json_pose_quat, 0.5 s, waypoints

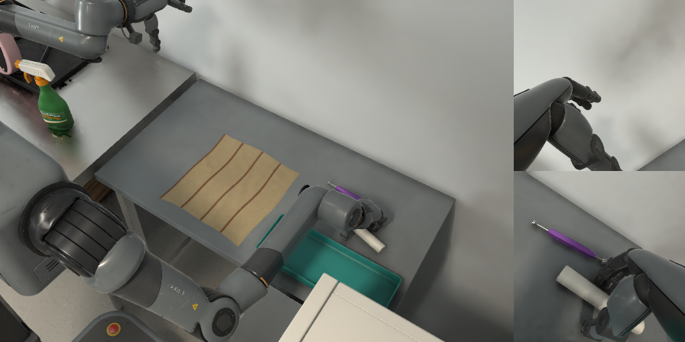R 605 -466 16, 0 0 -100, 97 -22 0, 53, tips 17 12 123, 27 81 124, 6 82 125, -16 82 121. L 597 97 379, 44 -1 -90, -90 0 -44, 96, tips 17 13 122, 29 -106 123, 6 -107 125, -18 -107 121. Base. Camera -105 -698 1131, 50 38 -78, 60 -80 0
{"right": {"position": [0.605, -0.466, 0.016], "rotation": [0.002, 0.782, 0.623, 0.001], "gripper": 0.053, "thumb": [0.017, 0.012, 0.123], "index": [0.027, 0.081, 0.124], "middle": [0.006, 0.082, 0.125], "ring": [-0.016, 0.082, 0.121]}, "left": {"position": [0.597, 0.097, 0.379], "rotation": [0.157, -0.686, 0.691, -0.164], "gripper": 0.096, "thumb": [0.017, 0.013, 0.122], "index": [0.029, -0.106, 0.123], "middle": [0.006, -0.107, 0.125], "ring": [-0.018, -0.107, 0.121]}, "base": [0.000, 0.000, 0.000]}

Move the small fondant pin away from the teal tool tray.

{"right": {"position": [0.605, -0.466, 0.011], "index": [0.026, 0.082, 0.124]}}
